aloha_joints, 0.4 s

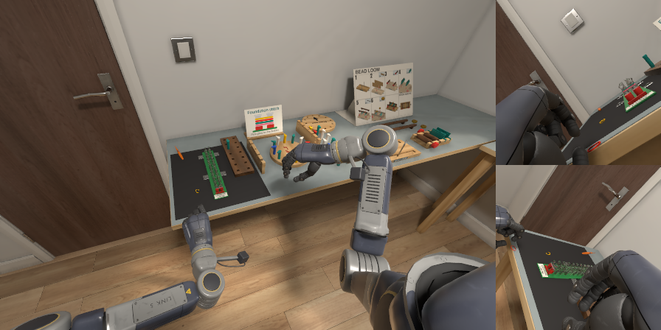R joints 42 41 -8 93 67 -106 -48, 493 -293 172, 22 27 -94, 60 72 35, 14, tips 15 32 124, 21 62 126, 3 62 125, -13 62 122, -27 64 110. L joints 17 44 -108 81 -49 -80 109, 548 -10 12, 79 1 -61, -61 0 -79, 5, tips 17 -33 106, 18 -61 108, 6 -44 74, -10 -40 65, -21 -39 59. Torso joints 467. Base. Camera 113 -28 597, 72 -24 -65, -32 -95 0
[0.300, 0.764, -1.891, 1.417, -0.847, -1.405, 1.901, 0.05, 0.017, -0.033, 0.106, 0.018, -0.061, 0.108, 0.006, -0.044, 0.074, -0.010, -0.040, 0.065, -0.021, -0.039, 0.059, 0.739, 0.714, -0.141, 1.624, 1.174, -1.854, -0.846, 0.15, 0.015, 0.032, 0.124, 0.021, 0.062, 0.126, 0.003, 0.062, 0.125, -0.013, 0.062, 0.122, -0.027, 0.064, 0.110, 0.467, 0.000, 0.000, 0.000]

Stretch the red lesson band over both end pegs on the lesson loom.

[0.190, 0.714, -1.931, 1.172, -1.097, -1.534, 2.130, 0.06, 0.018, -0.032, 0.106, 0.017, -0.062, 0.108, 0.006, -0.044, 0.074, -0.010, -0.040, 0.066, -0.021, -0.039, 0.059, 0.739, 0.714, -0.141, 1.623, 1.174, -1.853, -0.846, 0.15, 0.015, 0.033, 0.124, 0.021, 0.061, 0.126, 0.003, 0.061, 0.125, -0.013, 0.062, 0.122, -0.027, 0.063, 0.109, 0.467, 0.000, 0.000, 0.000]
